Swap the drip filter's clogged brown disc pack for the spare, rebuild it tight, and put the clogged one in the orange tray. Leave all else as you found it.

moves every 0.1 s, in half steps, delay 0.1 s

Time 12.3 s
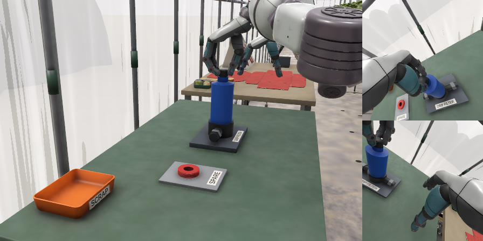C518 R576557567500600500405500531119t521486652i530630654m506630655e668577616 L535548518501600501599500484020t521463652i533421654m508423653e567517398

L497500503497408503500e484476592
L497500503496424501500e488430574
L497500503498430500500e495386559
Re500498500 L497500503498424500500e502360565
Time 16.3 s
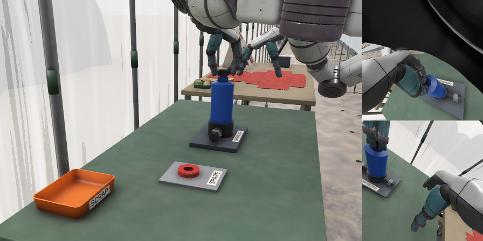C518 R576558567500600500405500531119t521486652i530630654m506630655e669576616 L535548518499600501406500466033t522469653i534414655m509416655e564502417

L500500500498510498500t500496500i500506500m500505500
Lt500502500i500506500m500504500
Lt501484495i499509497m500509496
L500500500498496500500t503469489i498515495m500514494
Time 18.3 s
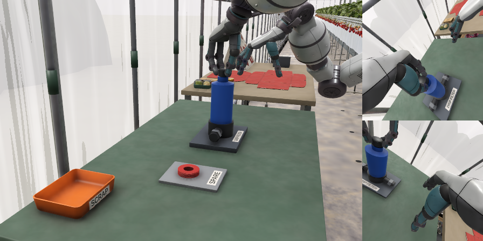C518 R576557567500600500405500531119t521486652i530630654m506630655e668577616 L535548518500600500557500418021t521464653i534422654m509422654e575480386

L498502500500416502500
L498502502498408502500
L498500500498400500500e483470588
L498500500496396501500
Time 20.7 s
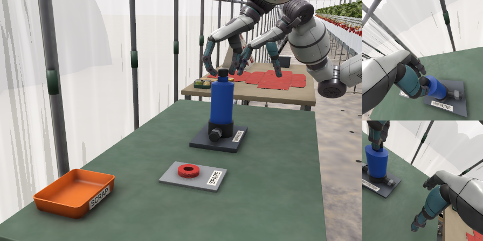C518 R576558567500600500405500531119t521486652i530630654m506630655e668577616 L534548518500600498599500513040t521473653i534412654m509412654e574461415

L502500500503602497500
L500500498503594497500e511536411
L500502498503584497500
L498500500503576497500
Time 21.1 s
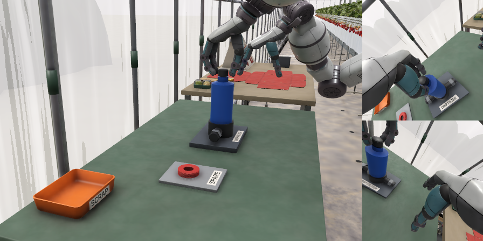C518 R576557567500600500405500531119t521486652i530630654m506630655e668577616 L535548518500600498588500452040t521472653i534412654m509412654e576468395

L500502500502570498500e500538463
L498498500502566498500
L500498500503566497500e488564482
L500500500503568495500e483580487
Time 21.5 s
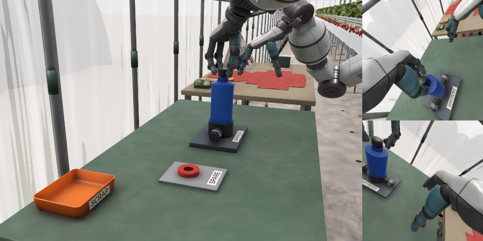C518 R576557567500600500405500531119t521486652i530630654m506630655e668577616 L535548518499600499547499412040t521472653i534412654m509412654e576475387

L498502498501568496500
L498500500502570498500
L500500502502576498500
L500500502499580496500e474554551
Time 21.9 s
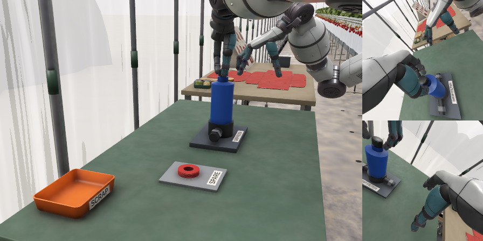C518 R576557567500600500405500531119t521486652i530630654m506630655e668577616 L535548518498600500498499400040t521472653i534412654m509412654e572489387

L500500502499588496500e473542570
L501500504499598496500
L501500504499604496500e474526604
L501496504499604496500
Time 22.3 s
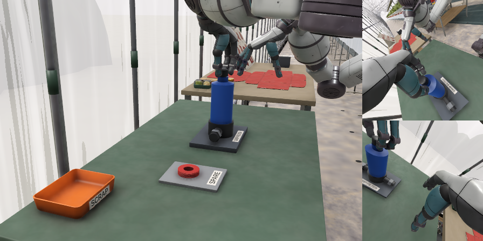C518 R576558567500600500405500531119t521486652i530630654m506630655e668577616 L535548518499600500437499422039t521472653i534412654m509412654e567499400

L502498502497590497500t500497500i499503500m500504500e485504606
L502500502498568498500t500493500i499507500m500507500
L500498502498542498500t500490500i500510500m500510500
L500500500498518498500t499500500i500501500m500501500
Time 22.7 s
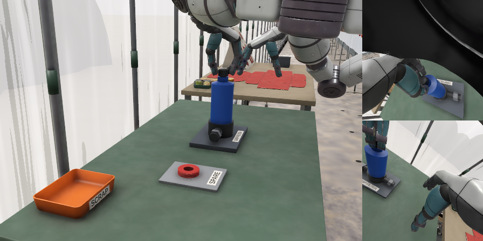C518 R576557567500600500405500531119t521486652i530630654m506630655e668577616 L535548518499600501405499469030t522468653i533417655m509417654e564501419

Lt500494499i500502499m500502499
Lt501484496i499506498m499506497
Lt502483495i499508498
L502498502500492500500t501490497i499504499m500504498e502494489
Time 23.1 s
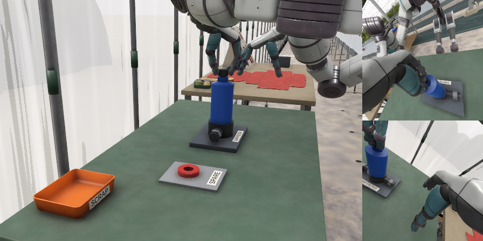C518 R576558567500600500405500531119t521486652i530630654m506630655e668577616 L535548518500600500404499473024t521464653i534420654m509420654e564501422

L502498502500476500500t501488496i499505498m500505498e501494477
L502498500500448500500t501485496i499507498m500506498
L502498500502420500500e509496414
L502498500502402500500t501483495i499508498m500507498
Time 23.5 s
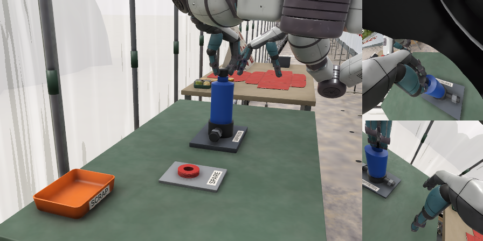C518 R576558567500600500405500531119t521486652i530630654m506630655e668577616 L535548518500600499414499448023t521464652i534420654m509421653e564501417

L502498500502398502500t502480495i499509498m500508498e523478392
L502500500502400502500t503478494i498510498m500509497
L502498502502408502500t503475492i498511497m499510496e528462416
L500500502502414502500
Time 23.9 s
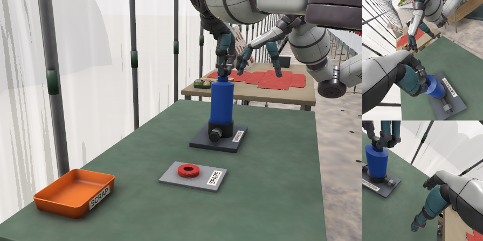C518 R576557567500600500405500531119t521486652i530630654m506630655e668577616 L535548518500600498470498405022t521464653i534421654m509421654e568496396

L500500502502422502500t504473491i498512496m499512496e525444456
L500500500502428502500
L498500500500430502500
L498500500500432502500
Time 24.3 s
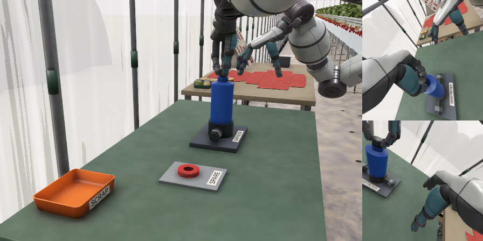C518 R576557567500600500405500531119t521486652i530630654m506630655e668577616 L535548518501600499525499403021t520464653i534422654m508422654e573486386

L498502500500434502500
L498502500500432502500e498492511
L498502500500426502500e486528520
L498502500500418502500e481524535
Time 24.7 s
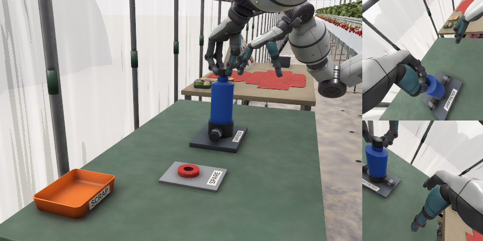C518 R576557567500600500405500531119t521486652i530630654m506630655e668577616 L535547518500600500563499422021t521464653i534422654m508422654e575479386

L498502500498410500500
L498500502498404500500
L498500500498398500500e481472600
L498500500497396503500
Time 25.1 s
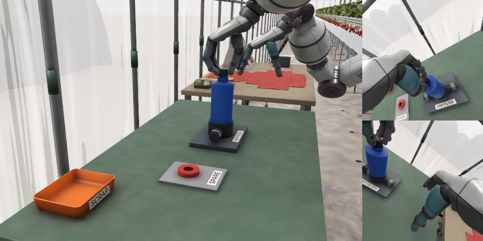C518 R576557567500600500405500531119t521486652i530630654m506630655e668577616 L535547518501600501599499484021t521464653i534422654m508422654e571480396

L498500500496396501500e485480616
L498500500496396501500e491480615
L498500500496396499500e506450620
L498500498496396499500e523422622
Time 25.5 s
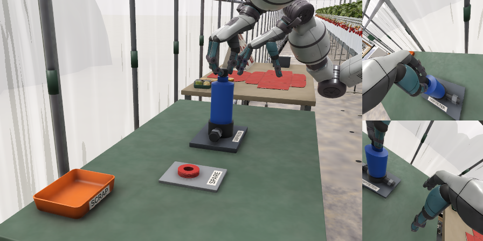C518 R576557567500600500405500531119t521486652i530630654m506630655e668577616 L535548518500600502583499556021t521464653i534422654m508422654e569476418

L498500498496394499500e528430615
L500500498496394501500t504474492i498511497m500510496e527450605
L498498498498410498500t502487497i499505499m500505498e517478578
L500498498498432498500t500501500i500501500m500501500
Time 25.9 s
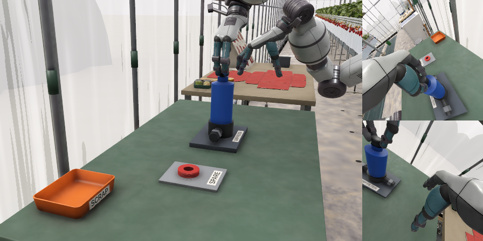C518 R576558568500600500405500531119t521486652i530630654m506630655e668577616 L535548518499600501523500597022t520464653i533422654m508422654e573462440

L500500498498468498500i500500499m500500499
L500500498500506498500t501500500i500499500m500499500
L500500500500546498500t501499500i500498500e504484481
L500500500500580498500t501500499i500497500m500498500
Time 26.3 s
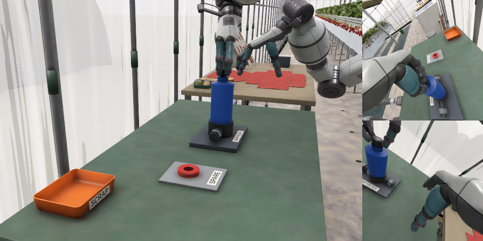C518 R576558567500600500405500531119t521486652i530630654m506630655e668577616 L534547518499600500509500600026t519467653i533421654m508421654e574463445

L502500500500598498500t501503499i500494500m500494500e507470439
L502502498500604498500t501505500i500493501m500491500
L503500497500604498500t501505500m501493500
L503502497502604498500t501502500m501497500e492522389
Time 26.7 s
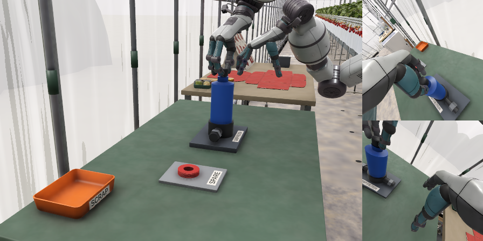C518 R576557567500600500405500531119t521486652i530630654m506630655e668577616 L535547518500600499572501570036t521471653i534414654m508413654e575457434

L502502498502604498500i500499500
L500502498502604498500t500500501e502528379
L500500500503604497500t500500501
L502500500503604497500e510536387
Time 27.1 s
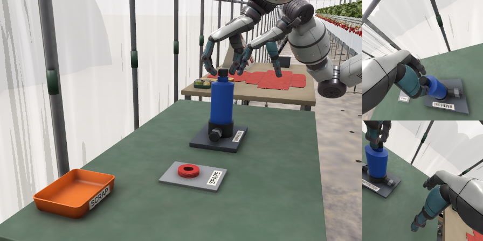C518 R576558567500600500405500531119t521486652i530630654m506630655e668577616 L535548518500600498600500502040t521472653i534413655m509412654e574461412

L500500498503598497500
L500500498503588497500e509538422
L498502498503580497500
L498500500503572497500
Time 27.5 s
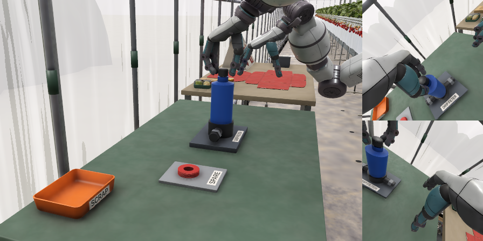C518 R576558567500600500405500531119t521486652i530630654m506630655e668577616 L535548518499600498579500438039t521472653i534413655m509412654e576469393

L498500500502568498500e498538472
L500500500502566498500
L500500502503566497500e484576485
L500500500503568495500
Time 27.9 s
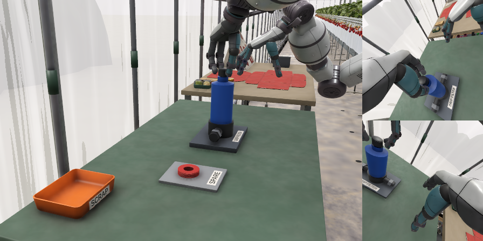C518 R576557567500600500405500531119t521486652i530630654m506630655e668577616 L535547518499600499540499408039t521472653i534413655m509412654e576476386

L498502498501570496500
L498500502502574498500
L500500502501578496500e477552542
L500500502499584496500
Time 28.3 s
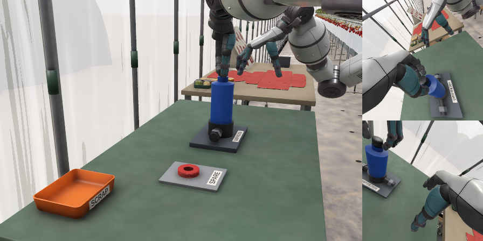C518 R576557567500600500405500531119t521486652i530630654m506630655e668577616 L535548518499600500490499401039t521472653i534413655m509412654e572492388

L500498502499594496500e470536587
L500500502499602496500
L498498502499604496500e477518610
L501500504500598498500t500497500i500502500m500502501
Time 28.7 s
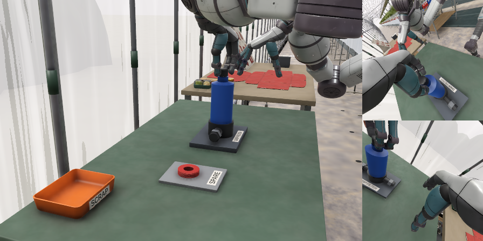C518 R576558567500600500405500531119t521486652i530630654m506630655e668577616 L535548518499600500429499430039t521472653i534413655m509412654e566500403

L503498503500578498500t500493500i500506500m500505501e489502589
L502500502497554497500t500490500i500509500m500508500
L500496500498526498500t500495500i500505500
Lt500501500i500505500m500506500
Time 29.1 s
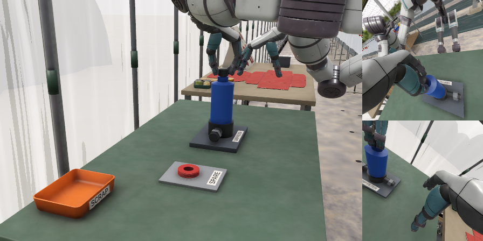C518 R576558567500600500405500531119t521486652i530630654m506630655e668577616 L535548518499600500405500470029t522466654i534418655m509417655e564501421

L500498500500502498500t500497499i500502500m500501500
Lt501486496i499507498m499505498
Lt501478494i499509497m499508496
L500500502500496500500t501478494i499510497m499509496
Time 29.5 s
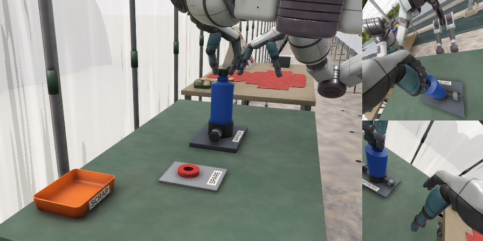C518 R576558567500600500405500531119t521486652i530630654m506630655e668577616 L535548518500600500404500473024t522465653i534421655m509420655e564501422

L502498502500482500500
L502498502500460502500t501479494i498511497m500509497e504496454
L502500500500430502500t502476492i497512496m500510496
L502500500500408500500t503473491i497513496e515492400
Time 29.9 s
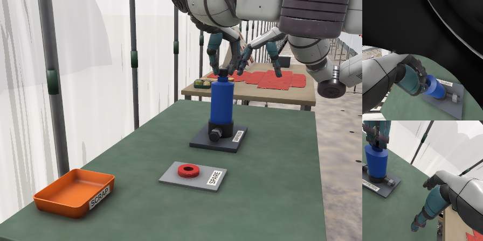C518 R576558567500600500405500531119t521486652i530630654m506630655e668577616 L535548518499600499411499454022t521464653i534422655m509422654e564501418

L500500500502398500500t504472491m500511496e521484393
L500500502502398502500e526470398
L500500502502404502500
L500500500502412502500e529460426
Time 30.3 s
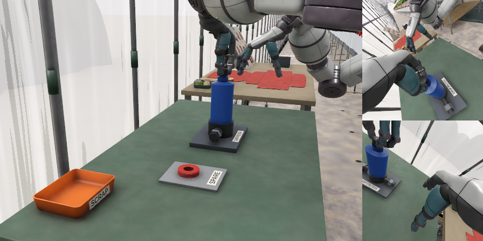C518 R576557567500600500405500531119t521486652i530630654m506630655e669577616 L535547518500600498464498407022t521464653i534422654m509422654e568497398

L500502500502420502500
L500502500502426502500e524444462
L498500500502430502500
L498502500500432502500
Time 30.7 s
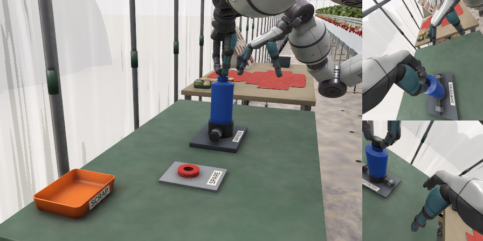C518 R576557567500600500405500531119t521486652i530630654m506630655e669576616 L535547518500600499520499402022t521464653i534422654m509422654e573487386

L498502502500432502500
L498502502500432502500e504476507
L498502500500428500500e490518512
L496502501498422500500e481534525
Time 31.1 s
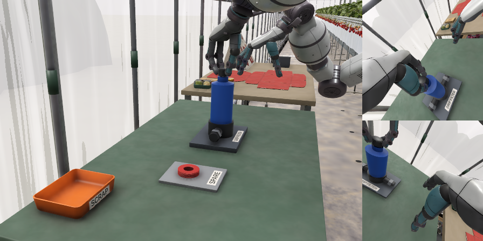C518 R576557567500600500405500531119t521486652i530630654m506630655e668577616 L535547518500600500564500423022t521464653i534422654m509422654e575478386

L496502501498416500500
L498502500498406502500t505473491m499510496
L498502500498398502500e482470592
L496502501496396501500
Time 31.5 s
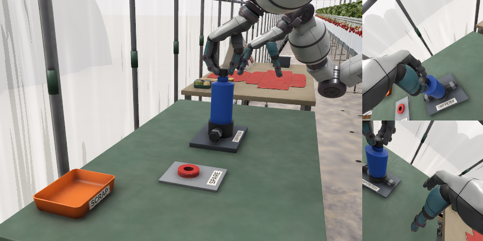C518 R576557567500600500405500531119t521486652i530630654m506630655e668577616 L535547518500600501597500476021t521464653i534422655m509422654e572481394

L496500501496396501500e485474614
L498500500496394501500e488480620
L498502500496394499500e500460619
L498502500496396499500e517432621
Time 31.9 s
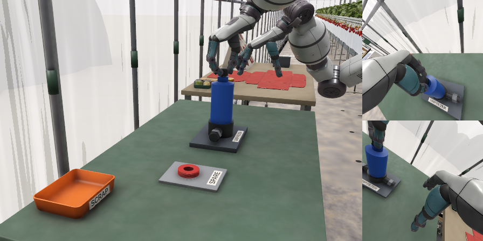C518 R576557567500600500405500531119t521486652i530630654m506630655e668577616 L535547518500600502591499541021t521464653i534422654m509422654e569476415

L498500498496396499500e527426619
L498500498496396499500e526446609
L498500498496402499500t503482495i499509497m500507497e520470590
L498500498498422498500t501496499i500502499m500502499
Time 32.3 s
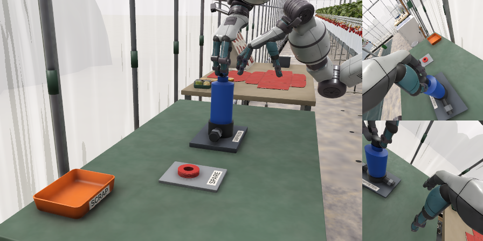C518 R576557568500600500405500531119t521486652i530630654m506630655e668577616 L535547519499600501530499595021t521464653i534422654m509422654e573463438

L500500500498452498500t501500500i500499500m500499500
L500500498498492498500t501501500
L500500500500530498500i500498500m500499500e505486493
L502500500499566496500t501500500i500498500m500499500
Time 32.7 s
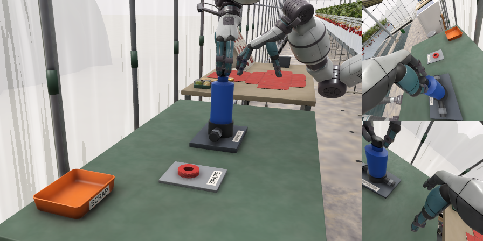C518 R576558567500600500405500531119t521486652i530630654m506630655e668577616 L534547518499600500507500600026t520467653i534421654m508420654e574463445

L502500498500592498500t501502500i500496500m500496500e507472447
L500500498500602498500t500506500i500493501m500492500
L502500498500604498500t500507499i500493500e506480415
L502500500502604498500t501504499e495510395
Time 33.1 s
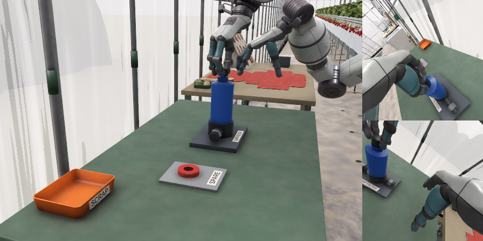C518 R576558567500600500405500531119t521486652i530630654m506630655e668577616 L534547518500600499566500575035t521470653i534415655m508414654e575458436

L502500500502604500500t500501500
L500502498502604500500t500499500m501500500
L502502498502604498500
L502500498502604498500t500499500e507538386
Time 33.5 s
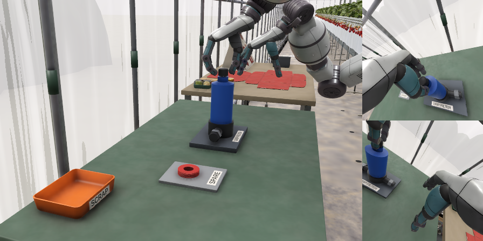C518 R576557567500600500405500531119t521486652i530630654m506630655e668577616 L535547518500600498600500509040t521473653i534412654m509412654e574461414

L500500498503600497500e511536395
L500500500503590497500
L500500500503582497500e508538433
L498500500503576497500
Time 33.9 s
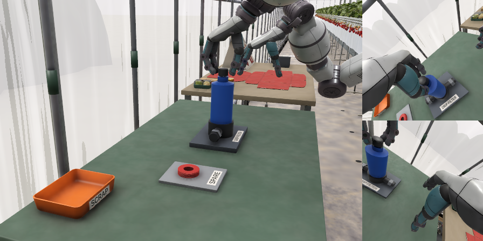C518 R576557567500600500405500531119t521486652i530630654m506630655e668577616 L535547518499600498582499443040t521472653i534412654m509412654e576468394

L498500498503570497500
L498500498502568498500
L500500500502568498500e485570487
L500500502501568496500
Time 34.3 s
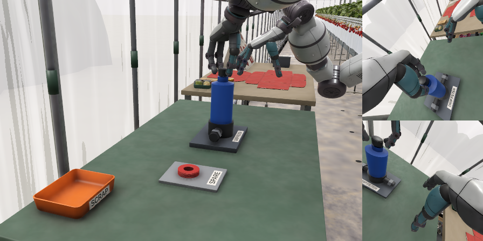C518 R576557567500600500405500531119t521486652i530630654m506630655e668577616 L535547518499600499544499410040t521472653i534412654m509412654e576476386

L498502500501568496500
L498500500501572496500
L500500500501578496500
L500498502501584496500e475546555
